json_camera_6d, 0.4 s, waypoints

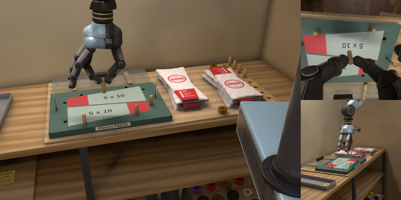R -148 -71 995, -7 88 46, -97 6 -25, 7, tips 0 -17 175, 30 94 176, 0 13 177, -30 95 176. Camera 582, -1 -87 -49
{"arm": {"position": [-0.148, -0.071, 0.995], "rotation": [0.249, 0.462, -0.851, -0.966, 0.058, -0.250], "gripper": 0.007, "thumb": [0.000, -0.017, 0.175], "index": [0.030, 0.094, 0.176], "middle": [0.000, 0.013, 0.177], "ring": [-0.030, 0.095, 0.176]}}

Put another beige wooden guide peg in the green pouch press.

{"arm": {"position": [-0.257, -0.029, 0.964], "rotation": [0.240, 0.474, -0.847, -0.968, 0.048, -0.248], "gripper": 0.000, "thumb": [0.000, -0.008, 0.172], "index": [0.030, 0.095, 0.176], "middle": [0.000, -0.001, 0.171], "ring": [-0.030, 0.095, 0.176]}}
